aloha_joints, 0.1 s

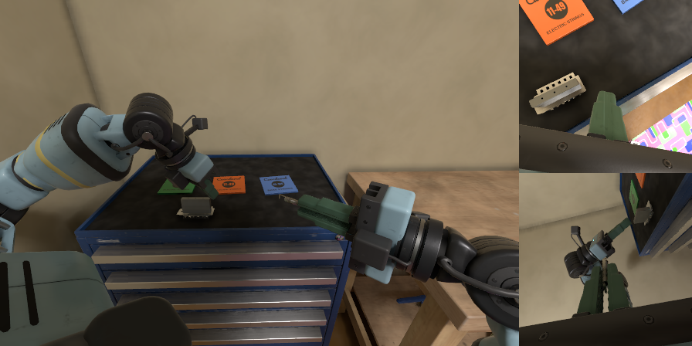R joints 79 -3 -42 101 -98 55 65, 425 195 175, -11 99 -5, 1 -5 -100, 7. L joints -8 85 60 129 -94 89 39, 417 437 97, 47 0 -88, 7 -100 3, 0. Torso joints 399. Camera 183 63 372, 64 61 -46, 69 -72 0
[-0.141, 1.489, 1.054, 2.245, -1.638, 1.550, 0.676, 0.00, 1.378, -0.047, -0.737, 1.771, -1.709, 0.952, 1.135, 0.07, 0.399]

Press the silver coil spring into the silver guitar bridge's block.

[-0.139, 1.488, 1.054, 2.247, -1.645, 1.556, 0.693, 0.36, 1.378, -0.047, -0.737, 1.771, -1.709, 0.952, 1.135, 0.00, 0.399]
